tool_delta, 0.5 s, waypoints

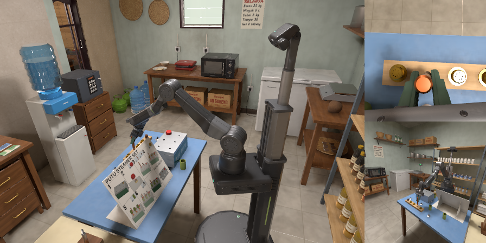R -386 884 1386, -42 90 10, 24 0 97, 17. Base. Camera 998, -2 47 88, 100 4 0

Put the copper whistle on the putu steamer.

R462488407533500433483
